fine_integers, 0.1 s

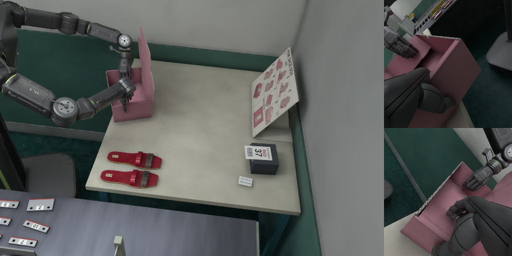R 549 -122 874, 0 -7 -100, 1 100 -7, 60, tips 12 3 104, 17 76 105, 3 76 105, -10 77 102, -23 76 91. L 576 139 837, 2 8 -100, 27 96 8, 2, tips 16 -38 103, 16 -54 104, 4 -51 103, -10 -48 101, -23 -50 91. Base. Camera 477 -1431 2045, 22 67 -71, 97 -25 6
54946,-12158,87416,-153,-31382,1139,5996,1154,334,10432,1734,7619,10503,334,7561,10519,-1017,7689,10197,-2302,7619,9129,57619,13916,83654,4213,30976,1281,228,1552,-3763,10316,1639,-5372,10443,357,-5130,10334,-1001,-4781,10129,-2268,-5019,9101,0,0,0

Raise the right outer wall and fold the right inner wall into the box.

55089,-13927,85470,-152,-31371,1295,6017,1190,367,10439,1730,7623,10500,330,7586,10560,-1023,7744,10191,-2313,7848,9019,57491,14145,82909,4306,30959,1335,0,1368,-7169,7994,1672,-2819,9286,397,-4437,10028,-983,-4611,10058,-2335,-5052,9173,-3,-5,-3
